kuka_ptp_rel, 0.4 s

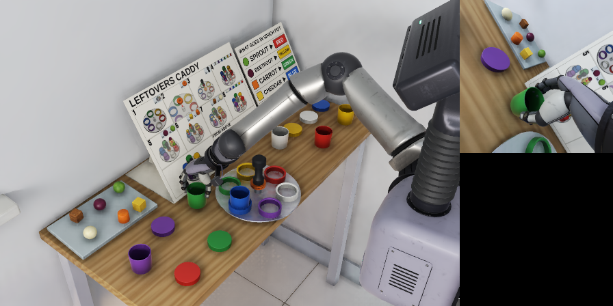R joints 121 21 28 91 -102 -23 75, 602 -107 51, 0 0 -100, 99 11 0, 43, tips 13 13 105, 20 68 105, 6 68 105, -8 34 52. Torso joints 744. Base. Camera -5 694 950, 42 -67 -61, -85 -53 0

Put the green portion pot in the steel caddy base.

PTP_REL {A1 2.00, A2 16.35, A3 5.20, A4 2.42, A5 21.98, A6 0.04, A7 -47.44}
GRIP(28.3)
SET_ring({ring_x 0.0, ring_y 1.0, ring_z -2.3})
